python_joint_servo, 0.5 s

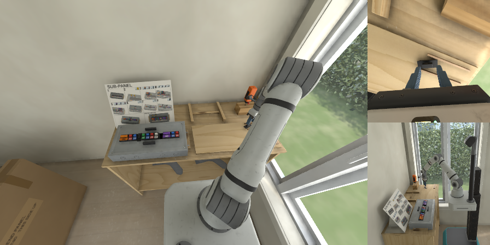R joints 38 40 94 0 47 115, 515 -358 66, -1 0 -100, 46 -89 0, 37. Torso joints 545. Base. Head -5 49. Camera 1 143 694, 65 -6 -76, -9 -100 0
arm.servo_j([0.666, 0.698, 1.635, -0.004, 0.814, 2.005])
arm.gripper.move(0.037)
torso.move(0.545)
base.move(0.000, 0.000, 0.000)
head.move(-0.086, 0.856)

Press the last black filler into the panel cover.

arm.servo_j([0.666, 0.743, 1.652, -0.004, 0.753, 2.019])
